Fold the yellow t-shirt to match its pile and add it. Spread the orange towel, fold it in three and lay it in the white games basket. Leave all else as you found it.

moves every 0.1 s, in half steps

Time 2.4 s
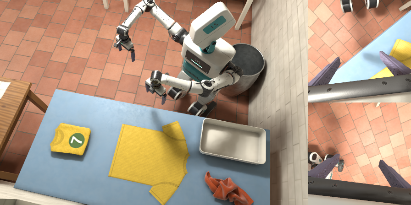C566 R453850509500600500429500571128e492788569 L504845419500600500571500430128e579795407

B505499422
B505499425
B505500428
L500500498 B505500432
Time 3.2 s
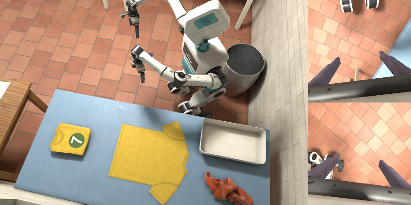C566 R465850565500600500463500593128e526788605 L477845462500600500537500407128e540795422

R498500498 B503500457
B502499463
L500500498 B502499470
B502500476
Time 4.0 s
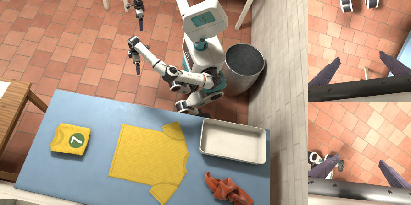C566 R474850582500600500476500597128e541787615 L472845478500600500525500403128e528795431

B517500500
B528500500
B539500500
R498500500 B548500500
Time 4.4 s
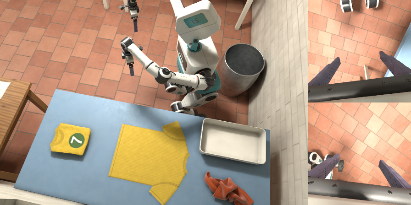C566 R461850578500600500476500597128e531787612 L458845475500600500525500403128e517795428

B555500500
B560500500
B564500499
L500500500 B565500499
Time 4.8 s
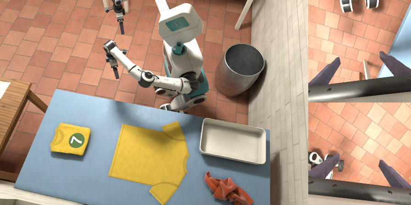C566 R438850572500600500476500597128e505787605 L436845469500600500525500403128e492795422

B565500500
B562500500
B557500500
B551500500
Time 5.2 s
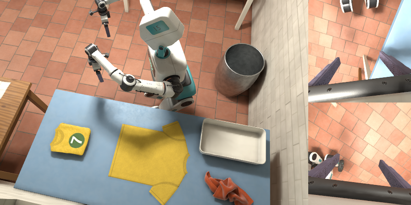C566 R408850565500600500476500597128e478787599 L406845462500600500524500403128e465795415

B543500500
B534500499
B523500499
B512500500
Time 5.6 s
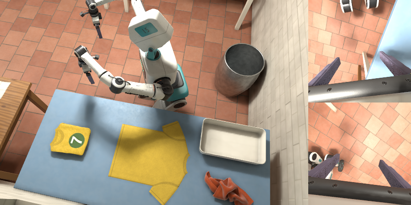C566 R395850562500600500476500597128e463787595 L393845459500600500524500403128e450795412

B503500503
B500500508
B502500516
B504500525
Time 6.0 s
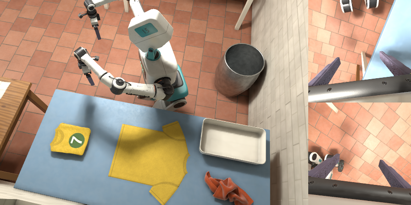C566 R392850558500600500473500596128e459787593 L393845454500600500528500404128e450795410

R498502498 L498502496 B505500534
B506500542
B507501549
R498500498 B508501556
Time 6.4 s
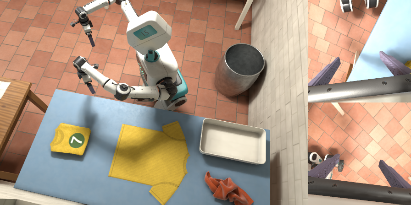C566 R379850538500600500460500592128e443787584 L395845436500600500540500409128e457795400

L500500498 B509500562
B510500567
B510501572
B510501576
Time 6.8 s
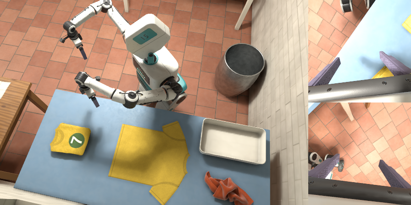C566 R367850511500600500444500583128e419787565 L401845413500600500556500417128e470795388

R500498498 B511501578
B511501579
B511501580
B511501581
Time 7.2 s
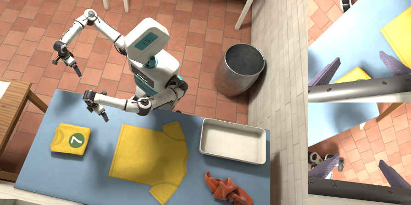C566 R359850471500600500425500567128e396787536 L415845384500600500575500434128e488795377

B511500580
B511500577
B510501574
B510501570
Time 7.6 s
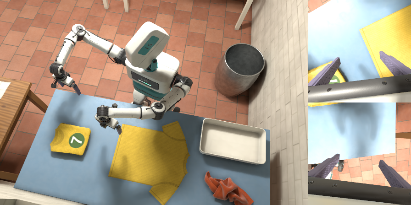C566 R361850427500600500410500544128e381787503 L438845358500600500590500456128e508795371

B509501565
B508500560
R500500502 B507500554
B507500547
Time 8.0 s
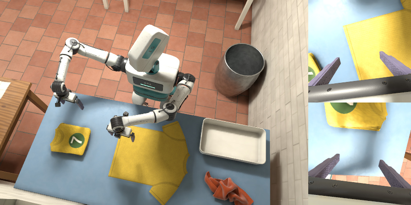C566 R369850398500600500404500528128e375787476 L457845345500600500596500472128e525795370

B506500539
B504500531
R500500502 B503500522
L498498502 B502500513
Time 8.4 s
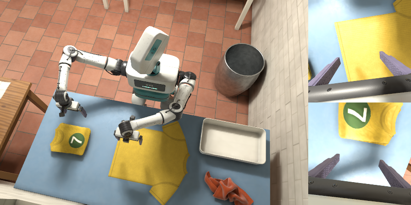C566 R374850386500600500402500520128e373787461 L467845340500600500598500480128e534795370

R498500502 B501500505
L498500502
hold
hold
hold
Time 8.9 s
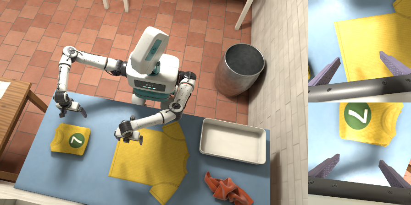C566 R375850385500600500402500519128e373787460 L467845339500600500598500481128e534795370

L506502505500496500500
L515504507500492500492
L529506513500486500500
L542510522500480500483
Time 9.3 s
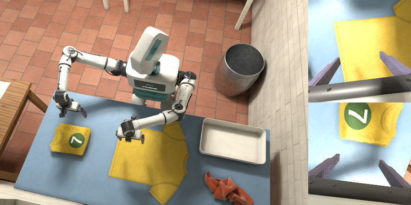C566 R375850385500600500402500519128e373787460 L471846341500600500599500487128e539794369

L554514529500474500500
L559514532502470500487
L561514532502468500500
L561516532502468500491
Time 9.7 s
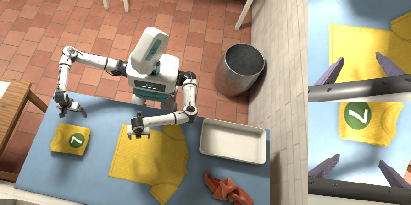C566 R375850385500600500402500519128e373787460 L483849348499600499600501509103e556794366

L561516532502468498500
L561516532502468498492
L561516534500470500500
L561514534500470500491
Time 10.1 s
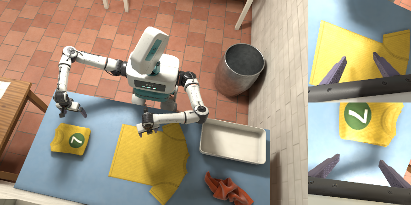C566 R375850385500600500402500519128e373787460 L497853355499600499594501533086e571794366

L561514532502468498500e563496514
L561516532502468498492e561496518
L561516532502470498500
L561514532502470500491
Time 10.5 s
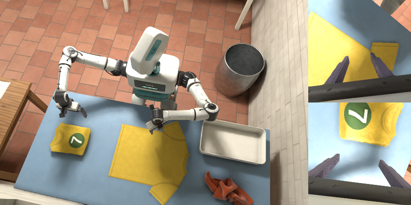C566 R375850385500600500402500519128e373787460 L509856361500600499585500552069e585794370

L561514534500468500500
L561516534500468498492
L561516532502470498500
L561516532502470500491
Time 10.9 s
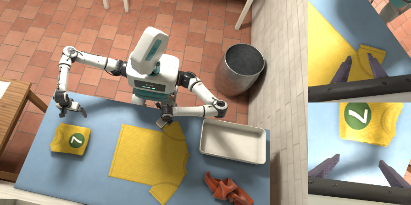C566 R375850385500600500402500519128e373787460 L522859369500600499570501571052e599796375

L561514532500470500500
L559514532500470498494e555510537
L554514529502472498500e549510537
L546512524502476500500e543512536
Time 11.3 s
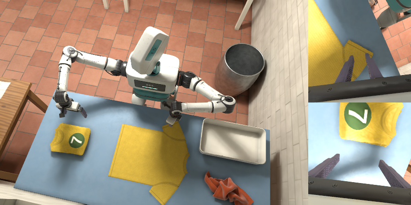C566 R375850385500600500402500519128e373787460 L537863376500600500550501587037e612799384

L533508517500482500500e530510527
L519504510500490498500e517506514
L510502505
L502502502502500498497
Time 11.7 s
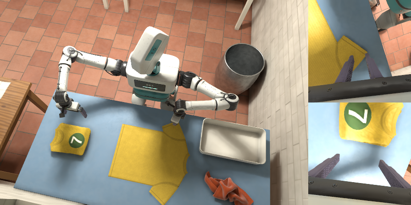C566 R375850385500600500402500519128e373787460 L542864379500600500542500591037e616801388

L500500500500500500500
hold
L500500500500500500500
hold
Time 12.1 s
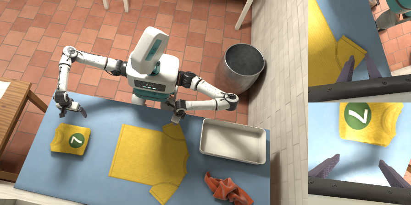C566 R375850385500600500402500519128e373787460 L542864379500600500542500591034e616801388

hold
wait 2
R498500502
R498500504498500498500
R497502508
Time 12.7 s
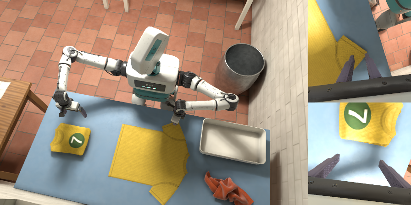C566 R374850385500600499402501519128e373788461 L542864379500600500542500591034e616801388

R495502510498498496500e497506514
R495504512497496494500e496508518
R495504514497496494500e494514522
R495506514497496492500e494518522
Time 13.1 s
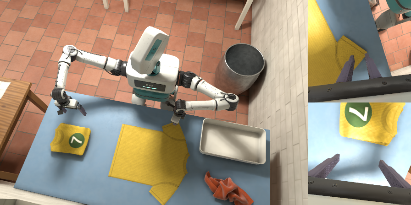C566 R373850388505600497402505517128e372790464 L542864379500600500542500591034e616801388

R497508514495494491500e492524523
R499510514493492489500e491528527
R501512514493492487500e492530525
R507514513491490487500e490538523
